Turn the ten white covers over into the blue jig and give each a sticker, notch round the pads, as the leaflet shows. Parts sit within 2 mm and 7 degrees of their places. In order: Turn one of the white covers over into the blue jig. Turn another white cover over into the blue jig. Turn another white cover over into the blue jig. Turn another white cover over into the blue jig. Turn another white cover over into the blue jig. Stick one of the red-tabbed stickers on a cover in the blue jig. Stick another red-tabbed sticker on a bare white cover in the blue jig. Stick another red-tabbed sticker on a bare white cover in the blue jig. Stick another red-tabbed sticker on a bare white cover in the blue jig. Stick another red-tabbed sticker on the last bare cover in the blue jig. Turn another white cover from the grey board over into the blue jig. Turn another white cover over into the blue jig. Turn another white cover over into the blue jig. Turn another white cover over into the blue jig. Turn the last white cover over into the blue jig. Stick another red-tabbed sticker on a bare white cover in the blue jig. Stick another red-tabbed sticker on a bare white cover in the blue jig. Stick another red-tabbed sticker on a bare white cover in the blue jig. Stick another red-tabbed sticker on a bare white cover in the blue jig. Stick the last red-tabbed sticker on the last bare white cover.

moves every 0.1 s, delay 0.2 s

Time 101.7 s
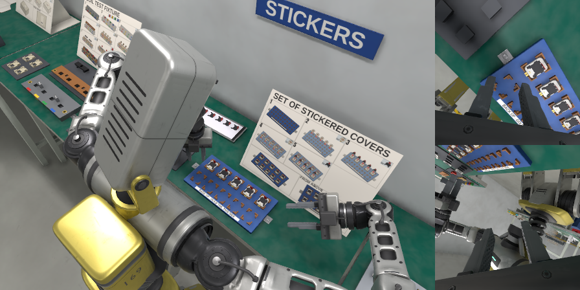C549 R547687353408535518508561421039e572646279 L479707417501600500600499496035e420640452

L453504526501518501500
L454505525500518501500
L457507523500518501500
L461509521500518501500
L469511517500517501500
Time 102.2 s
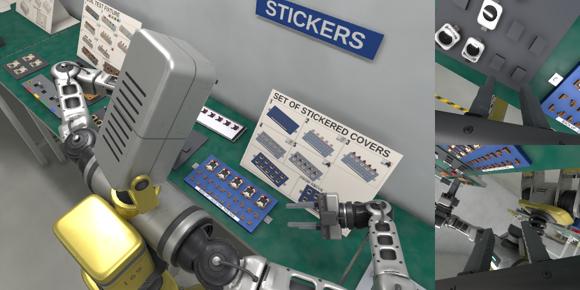C549 R547687353408535518508561421039e572646279 L453708431501600500593499464035e385644445

L478512512501515500500
L487512507501512500500
L494510503500509501500
L499505502500505501500
L500501501
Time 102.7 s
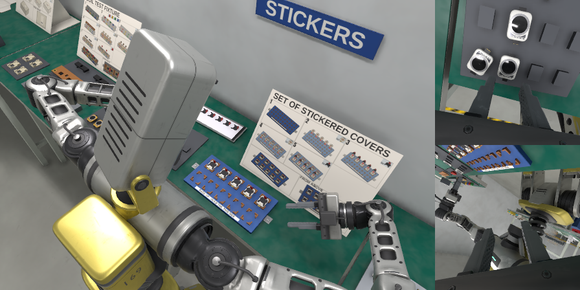C549 R547687353408535518508561421039e572646279 L440715438500600500580500439035e369649434

hold
hold
L500506499
L500512499
L500513500
L500510500
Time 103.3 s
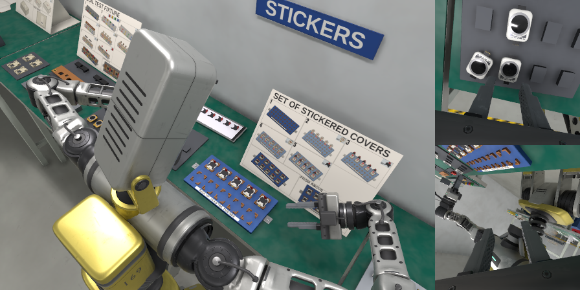C549 R547687353408535518508561421039e572646279 L440717438500600500578500437035e369649434

L499507500
L500505500
hold
hold
L500500500500500499492
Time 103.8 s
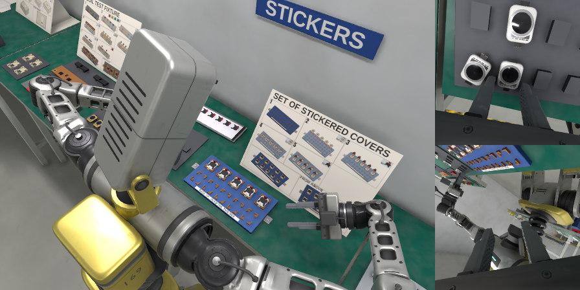C549 R547687353408535518508561421039e572646279 L440722438500600500578500437035e370650435

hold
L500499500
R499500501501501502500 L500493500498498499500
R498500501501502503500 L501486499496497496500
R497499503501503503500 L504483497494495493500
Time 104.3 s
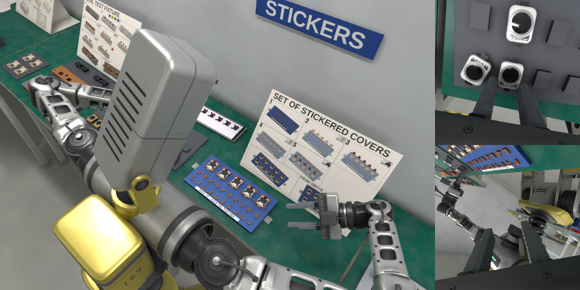C549 R547687353408535518508561421039e572646279 L440721438501600500578499437029e370650435

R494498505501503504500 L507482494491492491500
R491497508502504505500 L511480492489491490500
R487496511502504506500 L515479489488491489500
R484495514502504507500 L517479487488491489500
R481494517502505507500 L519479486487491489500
